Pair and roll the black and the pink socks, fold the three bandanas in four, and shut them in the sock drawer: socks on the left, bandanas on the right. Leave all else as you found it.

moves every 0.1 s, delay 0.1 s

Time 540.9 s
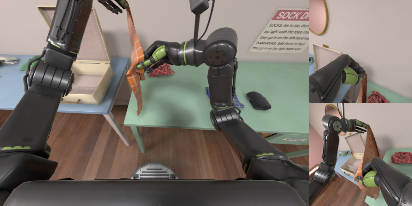C552 R490542328414546479476500597000t514542625i521551626m505550625r488546622l472549610e572587303 L469519405548564560563523426000t517458625i522446627m507454625r487453621l472451610e426547314 E500552

R494473496500502502500e499475512 L496505504494495492500
R494473497500502502500e494478511 L495505504494495492500
R494475497500502502500e497477510 L495505504494496493500
R496480497500501502500e503480507 L496504503495497495500
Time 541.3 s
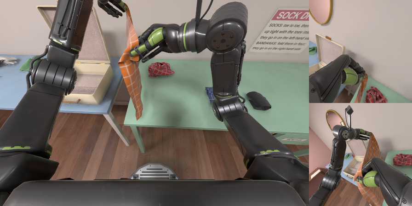C552 R487530328412544482479500598000t514543625i521551626m505550625r488546622l472549610e572577309 L468522407551564557570508429000t517458625i522446627m507454625r487453621l472451610e428546314 E500552

R498486497500501501500e504485504 L498502502497497496500
R499492497e502492502 L500500501
L500500500
hold
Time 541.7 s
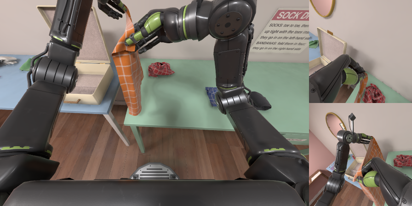C552 R486524327411543483481500598000t514543625i521552626m505550625r488546622l472549610e573569311 L467523408553564556573500431000t518458625i522446627m506455624r487453621l472451610e430544314 E500552

R501498497501500501500 Lm499506497
hold
R501499498
hold
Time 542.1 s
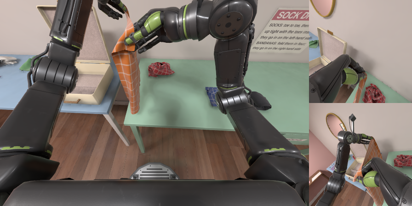C552 R486524327411542483481500598000t514543625i521552626m505550625r488546622l472549610e573569311 L467524408553564556573500431000t518458625i522446627m507456623r487453621l472451610e430545314 E500552

hold
hold
hold
hold
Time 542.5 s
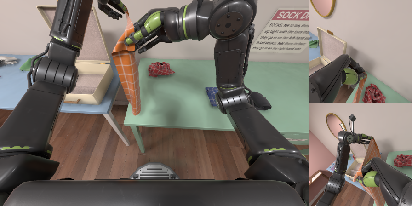C552 R486524327411542483481500598000t514543625i521552626m505550625r488546622l472549610e573570311 L467524408553564556573500431000t519458625i522446627m507456623r487453621l472451610e430545314 E500552

hold
hold
hold
hold
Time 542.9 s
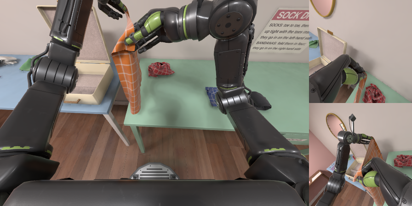C552 R486524327411542483481500598000t514543625i521552626m505550625r488546622l472549610e573570311 L467524408553564556573500431000t519458625i522446627m507456623r487453621l472451610e430545315 E500552

hold
hold
hold
hold
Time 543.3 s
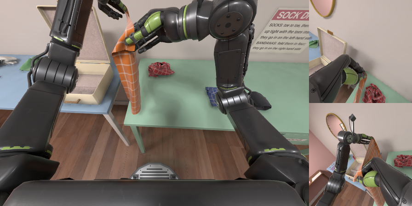C552 R486524327411542483481500598000t514543625i521552626m505550625r488546622l472549610e573570311 L467524408553564556573500431000t519458625i522446627m507456623r487453621l472451610e430545315 E500552

hold
hold
hold
hold
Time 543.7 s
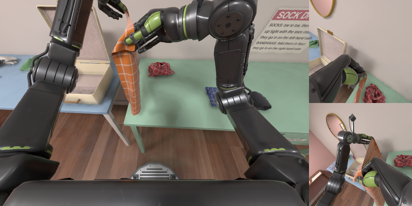C552 R486524327411542483481500598000t514543625i521552626m505550625r488546622l472549610e573570311 L467524408553564556573500431000t519458625i522446627m507456623r487453621l472451610e430545315 E500552

hold
hold
hold
hold
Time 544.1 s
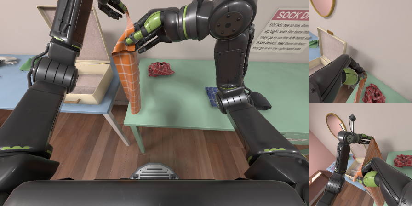C552 R486524327411542483481500598000t514543625i521552626m505550625r488546622l472549610e573570311 L467524408553564556573500431000t519458625i522446627m507456623r487453621l472451610e430545315 E500552

hold
hold
hold
hold
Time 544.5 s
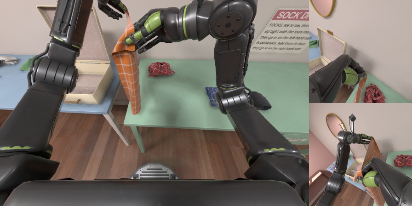C552 R486524327411542483481500598000t514543625i521552626m505550625r488546622l472549610e573570311 L467524408553564556573500431000t519458625i522446627m507456623r487453621l472451610e430545315 E500552

hold
hold
R500499497500501498500 L500499499500500501500
R499499496500503496500 L501499498499500502500
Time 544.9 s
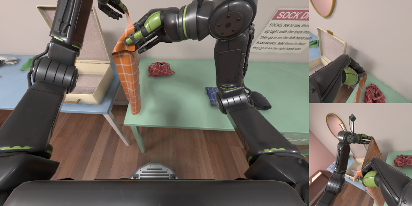C552 R486524327411542483481500598000t514543625i521552626m505550625r488546622l472549610e573570311 L467524408553564556573500431000t519458625i522446627m507456623r487453621l472451610e430545315 E500552

R497499494499505493500 L503500497498501503500
R496500492498507490500 L505500496497501504500
R496500492498508489500e499468506 L505500495497501504500
R496500492498509488500e502462505 L505500495497501504500
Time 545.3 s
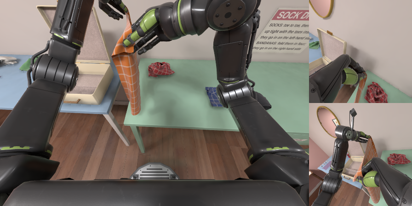C552 R484524326415552489490505599000t514543625i521552626m505550625r488546622l472549610e572562313 L468524406551568552572500431000t519458625i522446627m507456623r487453621l472451610e431543315 E500552

R496500493498509488500e503459503 L506501495496501505500
R496499493497508488500e501459501 L506500495496501505500
R496499493497508488500e499458499 L506500496497501504500
R496500494498508489500e498461497 L506501496497501504500
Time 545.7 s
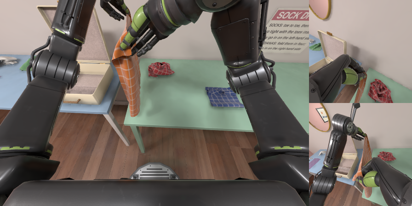C552 R483526323425566497504510599000t514543625i521552626m505549625r488546622l472549610e572546315 L470525405547574548571500430000t519458625i522446627m507456623r487453621l472451610e433541315 E500552

R496501494497509489500e494462495 L505502495496501504500
R495499493497509488500e491461494 L506499495496501504500
R495499493498508488500e489462492 L506500495497501504500
R496500493498508489500e489466491 L506500495497501504500
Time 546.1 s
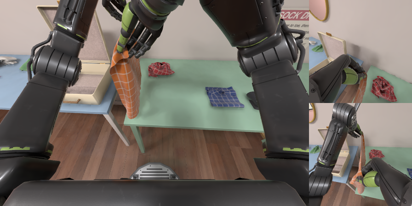C552 R481526321437578503519512597000t514543625i521552626m505549625r488546622l472549610e569528313 L473526403543580543570500429000t519458625i522446627m507456623r487453621l472451610e436538315 E500552

R496500494497508489500e487467489 L505501495496501504500
R495500494497508489500e485468488 L506500495496501505500
R495500494497508489500e483469487 L506500495496501504500
R496500494497508488500e482470485 L506500495497502504500
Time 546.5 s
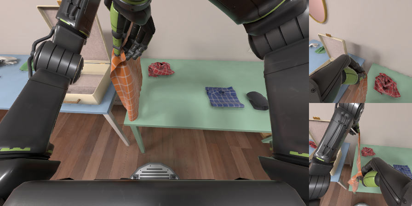C552 R479527319451587505533512594000t514543625i521552626m505549625r488546622l472549610e564513308 L475527401538584537569501427000t519458625i522446627m507456623r487453621l472451610e439535315 E500552

R496500494498509488500e480473484 L505501495497501504500
R495500494498509489500e479475483 L505501495496501504500
R495501494497508489500e478477483 L506500495496501504500
R495501495497508489500e477480482 L506500495496501504500
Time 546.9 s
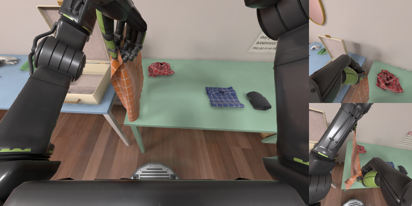C552 R478528317468595507547509588000t514543625i521552626m505549625r488546622l472549610e555500301 L477528399534589532567500426000t519458625i522446627m507456623r487453621l472451610e442533315 E500552

R496500495497508489500e476482482 L506500495497501504500
R496500494498508489500e474484481 L507501495497501504500
R495501494498508489500e473486481 L506501495496501504500
R496501495497508489500e473490481 L506501495496501504500
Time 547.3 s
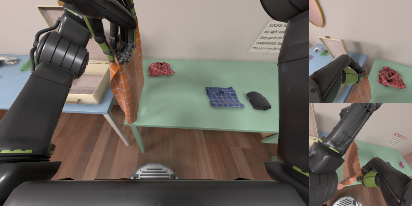C552 R476529315485599505558504581000t515543625i521552626m505549625r488546622l472549610e545492293 L479529398529592526566500425000t519458625i522446627m507456623r487453621l472451610e445530315 E500552

R497500496498507492500e478493485 L505499496498501503500
R498500497499504495500e486496490 L504499497499501502500
R500499498500502497500 L502499498499500501500
hold
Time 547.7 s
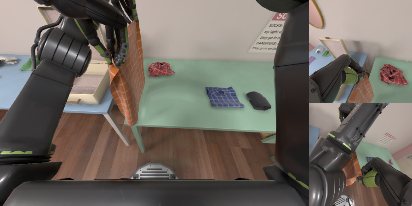C552 R475529314497600503565500576000t515543625i521552626m505549625r488546622l472549610e536488286 L480529397526594523565500424000t519458625i522446627m507456623r487453621l472451610e448528314 E500552

R502499499500500500500
hold
hold
hold
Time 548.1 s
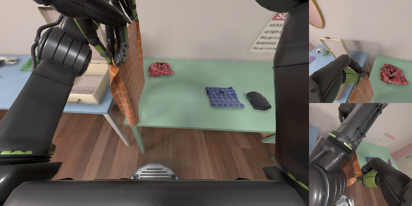C552 R475529314497600503565500576000t515543625i521552626m505549625r488546622l472549610e535488286 L480529397526594522566500425000t519458625i522446627m507456623r487453621l472451610e448528314 E500552

hold
L502499498
hold
hold
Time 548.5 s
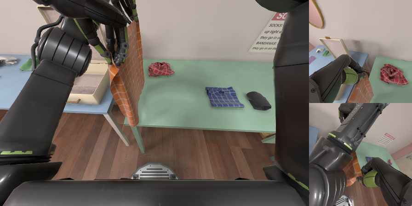C552 R475529314497600503565500576000t515543625i521552626m505549625r488546622l472549610e535488286 L480529397526594522566500425000t519458625i522446627m507456623r487453621l472451610e449528314 E500552

hold
hold
hold
hold
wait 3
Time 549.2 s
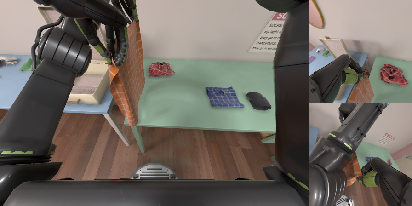C552 R475529314497600503565500576000t515543625i521552626m505549625r488546622l472549610e535488286 L480529396526594522566500425000t519458625i522446627m507456623r487453621l472451610e449528314 E500552

hold
hold
hold
hold
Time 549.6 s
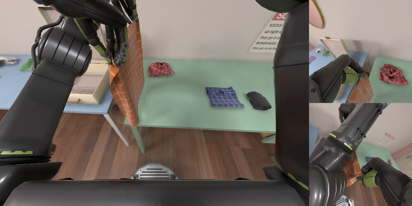C552 R475529314497600503565500576000t515543625i521552626m505549625r488546622l472549610e535488286 L480529396526594522566500425000t519458625i522446627m507456623r487453621l472451610e449528314 E500552

hold
hold
hold
hold
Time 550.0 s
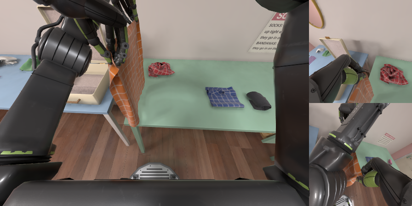C552 R475529314497600503565500576000t515543625i521552626m505549625r488546622l472549610e535488286 L480529396526594522566500425000t519458625i522446627m507456623r487453621l472451610e449528314 E500552

hold
hold
R504500499499501499500 L505499498500501500500
R509500499498503499500e503496497 L509499498
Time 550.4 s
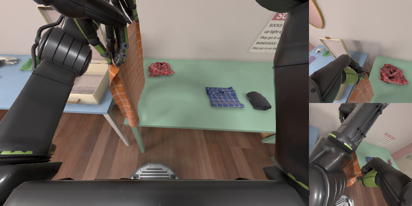C552 R475529314497600503566500576000t515543625i521552626m505549625r488546622l472549610e535488286 L481529396526594522566500424000t519458625i522446627m507456623r487453621l472451610e449528314 E500552

R516499498496505498500e506492494 L516499498501502499500
R521499498495507497500e508492494 L521499498502503498500
R523499498495508496500e508496497 L523500497502504498500
R523500498494508496500e508497497 L523500497501504498500e508499499
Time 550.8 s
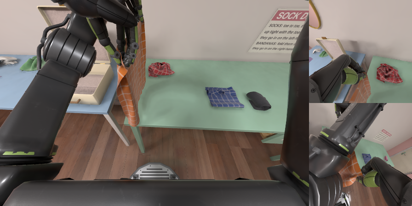C552 R482530314501600497572502570000t515543625i521552626m505549625r488546622l472549610e538486284 L488530396529593523563500422000t519458625i522446627m507456623r487453621l472451610e451528314 E500552

R522500499494508496500e508494495 L522500498501504498500e506495498
R522499499495507496500e507492493 L522499498502503498500e505494498
R522500498495507496500e506493492 L522499497502503498500e506495498
R522500498494508496500e505494491 L522499497501504498500e507495498
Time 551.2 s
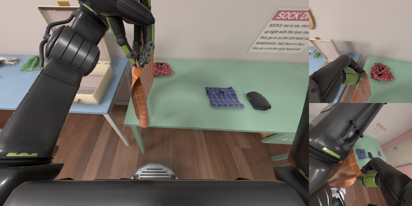C552 R492530313506599488579503561000t515543625i521552626m505549625r488546622l472549610e541483281 L497530396533592523558500419000t519458625i522446627m507456623r487453621l472451610e454527314 E500552

R522500498494508496500e504494491 L522500497501504498500e508494497
R522500499494508496500e504494491 L522500497502504498500e507494497
R522500499494507496500e503494491 L522500497502504498500e508494497
R522500499495507496500e503494491 L522500497501503498500e510494497
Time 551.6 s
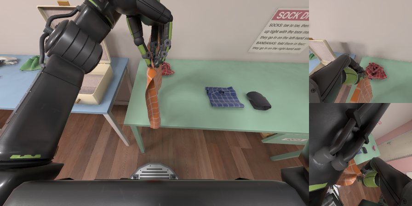C552 R501530313509597478586504551000t515543625i521552626m505549625r488546622l472549610e543480277 L507530395536590523554500416000t519458625i522446627m507456623r487453621l472451610e457524313 E500552

R522500498495508496500e501494491 L522500497501503498500e511494497
R523500498495508496500e500495491 L522499497502504498500e511494496
R522500498494507496500e499496491 L522500498502504498500e511495496
R522500499494507496500e497497492 L521500498502504498500e512495496
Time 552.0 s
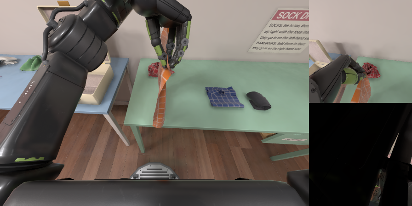C552 R511531312511594469591503540000t515543625i521552626m505549625r488546622l472549610e544477273 L517531394540589522549500413000t519458625i522446627m507456624r487453621l472451610e461522311 E500552

R522500499495508496500e495497492 L521499497501504498500e513495495
R521500499495508496500e494497493 L520500497501503498500e514496495
R516500498496506497500e494498495 L516499497501502498500e511496496
R510500498497503498500e496500497 L510499498501502499500e507498497
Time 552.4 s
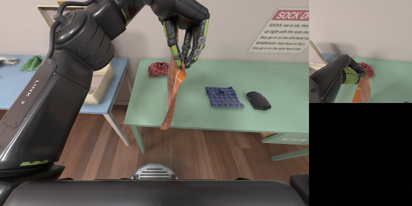C552 R520531312512591460595501530000t515544625i521552626m505549625r488546622l472549610e542476269 L526531394544587522545500411000t519457625i522446627m507456624r487453621l472451610e466520309 E500552

R504499499 Le504499499
R501499499500501499500 L500499499
hold
L500499498
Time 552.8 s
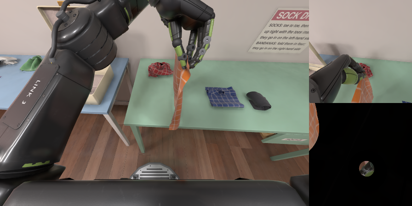C552 R522531312512590458596500528000t515544625i521552626m505549625r488546622l472549610e542475268 L528531394544587522544500410000t519457625i522446627m507456624r487453621l472451610e468519309 E500552

hold
hold
hold
R499499499 L498499499
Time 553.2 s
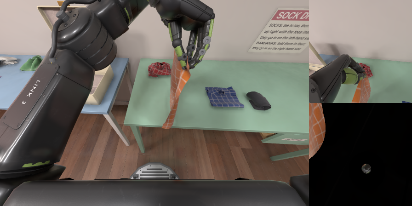C552 R522531312512590458596500528000t515544625i521552626m505549625r488546622l472549610e541475268 L528531394545587522543500410000t519457625i522446627m507456624r487453621l472451610e468519309 E500552

hold
hold
L500499498
hold
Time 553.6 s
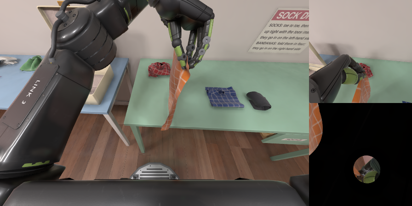C552 R522531312512590458596500528000t515544625i521552626m505549625r488546622l472549610e541475268 L528531394545587522543500410000t519457625i522446627m507456624r487453621l472451610e468519309 E500552

hold
hold
hold
hold
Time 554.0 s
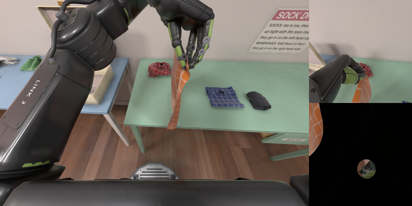C552 R522531312512590458596500528000t515544625i521552626m505549625r488546622l472549610e541475268 L528531394545587522543500410000t519457625i522446627m507456624r487453621l472451610e468519309 E500552

hold
hold
hold
hold
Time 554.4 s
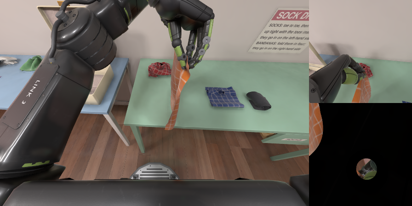C552 R522531312512590458596500528000t515544625i521552626m505549625r488546622l472549610e541475268 L528531394545587522544500410000t519457625i522446627m507456624r487453621l472451610e468519309 E500552

hold
hold
hold
hold
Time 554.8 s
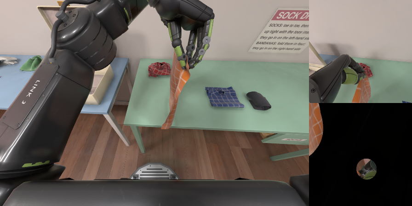C552 R522531312512590458596500528000t515544625i521552626m505549625r488546622l472549610e541475268 L528531394545587522543500410000t519457625i522446627m507456624r487453621l472451610e468519309 E500552

hold
hold
hold
hold
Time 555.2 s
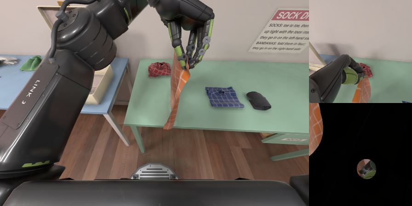C552 R522531312512590458596500528000t515544625i521552626m505549625r488546622l472549610e541475268 L528531394545587522543500410000t519457625i522446627m507456624r487453621l472451610e468519309 E500552

hold
hold
hold
hold
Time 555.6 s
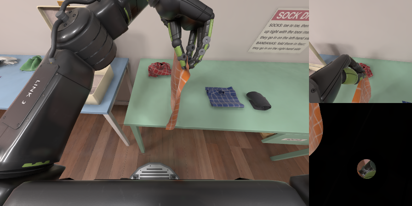C552 R522531312512590458596500528000t515544625i521552626m505549625r488546622l472549610e541475268 L528531394545587522543500410000t519457625i522446627m507456624r487453621l472451610e468519309 E500552

hold
hold
hold
hold
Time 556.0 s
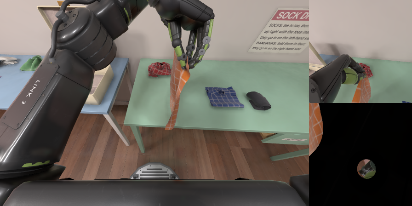C552 R522531312512590458596500528000t515544625i521552626m505549625r488546622l472549610e541475268 L528531394545587522543500410000t519457625i522446627m507456624r487453621l472451610e468519309 E500552

hold
hold
hold
hold
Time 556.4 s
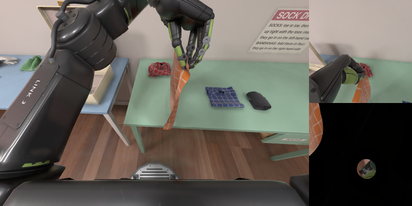C552 R522531312512590458596500528000t515544625i521552626m505549625r488546622l472549610e541475268 L528531394545587522543500410000t519457625i522446627m507456624r487453621l472451610e468519309 E500552

hold
hold
hold
hold
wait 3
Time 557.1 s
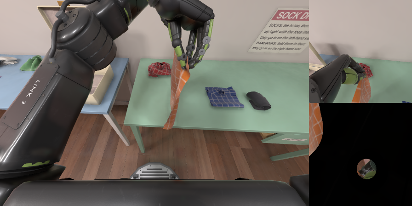C552 R522531312512590458596500528000t515544625i521552626m505549625r488546622l472549610e541475268 L528531394545587522543500410000t519457625i522446627m507456624r487453621l472451610e468519309 E500552

hold
hold
hold
hold
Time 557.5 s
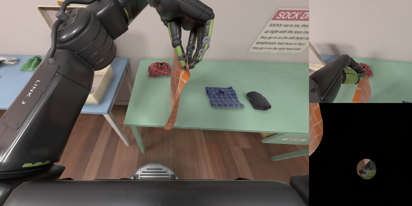C552 R522531312512590458596500528000t515544625i521552626m505549625r488546622l472549610e541475268 L528531394545587522543500410000t519457625i522446627m507456624r487453621l472451610e468519309 E500552

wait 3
R498501498501498500500 L498501498
R496503498503497501500e505500502 L496503499
R494506498505495502500e510500504 L493506499
R492508498506493503500e512500505 L492508499
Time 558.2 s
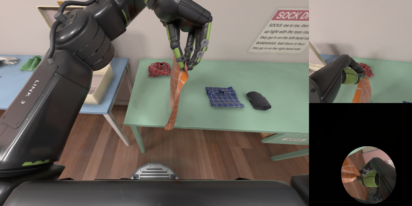C552 R521533312512591461595500531000t515544625i521552626m505549625r488546622l472549610e542475268 L527533394545587522543500410000t519457625i522446627m507456624r487453621l472451610e466519309 E500552

R491509498506492503500e511501505 L491509500
R491509498506492503500e511501506 L491509500500500499500e485504504
R491509498507492503500e511502507 L491510499
R491509498507492503500e511502508 L490510499
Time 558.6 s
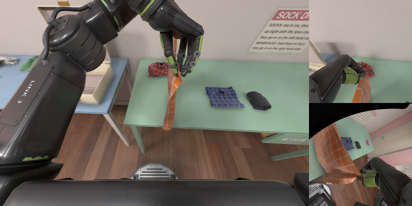C552 R517537312513595471591501542000t515544625i521552626m505549625r488546622l472549610e547475270 L523537394545587522544500410000t519457625i522446627m507456624r487453621l472451610e460522311 E500552

R489511498506493503500e508505511 L489511499500499500500
R488512498505495503500e505506514 L488512499
R487513499504495503500e502508515 L487514500500499501500
R486514499504495503500e498507512 L485514500500498501500
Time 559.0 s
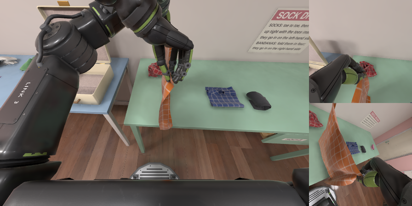C552 R512543312511598481586500551000t515544625i521551626m505549625r488546622l472549610e551477274 L518543395545587522545500411000t519457625i522446627m507456624r487453621l472451610e452525313 E500552

R485515499504496502500e496508512 L485514499
R485514498503496502500e496510515 L485514499499499500500
R485514499503496503500e497511517 L485514499499498501500
R486515499504496503500e497512518 L485515500
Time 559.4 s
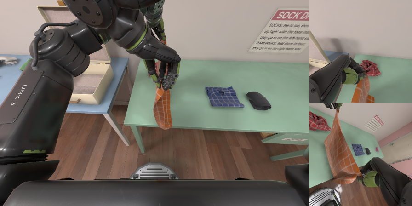C552 R507548312509599486583501556000t514544625i521551626m505550625r488546622l472549610e550480280 L512548395544587523547500412000t519457625i522446627m507456624r487453621l472451610e445528314 E500552

R486515499504496503500e496513518 L486514500500498501500
R486514499503496503500e495515518 L486514500
R486514499503495502500e495516518 L486514499500498501500
R486515499504495502500e494516517 L485514499
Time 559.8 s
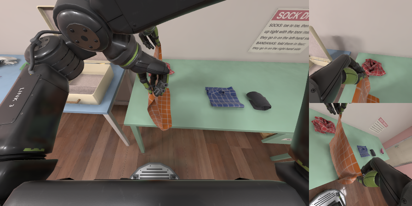C552 R499556313505600492579501561000t514544625i521551626m505550625r488546622l472549610e548486287 L505556395542588524550500413000t519457625i522446627m507456624r487453621l472451610e439532315 E500552

R486515499504496503500e493517516 L485514499499498500500
R486514499503496503500e493518516 L485514500499498500500
R486514499503497502500e491519516 L486514500500498501500
R486514499502498502500e490520516 L486513500
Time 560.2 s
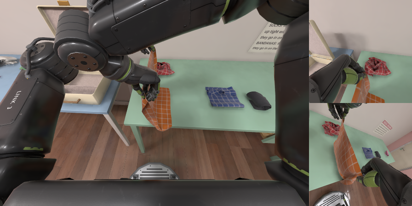C552 R493563313502600497575500566000t514544625i521551626m505550626r488546622l472549610e546493294 L498563396541588524552500415000t519457625i522446627m507456624r487453621l472451610e434535315 E500552

R485514499502498502500e490522515 L486514499499499501500
R485514499502498502500e489521513 L485514500499498501500
R485514499502497502500e488516509 L486514500499498501500
R486513500502497502500e488512505 L485513500500498501500
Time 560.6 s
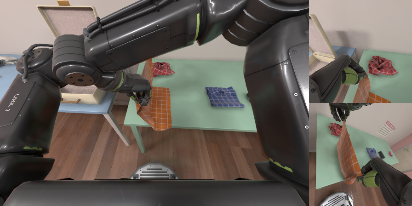C552 R486570313500600500573500568000t514544625i521551626m505550626r488546622l472549610e541502300 L492570396539589525554500416000t519457625i522446627m507456624r487453621l472451610e429538314 E500552

R486514499502498502500e488515506 L485513499500498501500
R486514499502498502500e489520508 L485513499499498501500
R486514499502498502500e489517506 L486514500499499501500
R486514499502498503500e488513503 L486515500499499502500
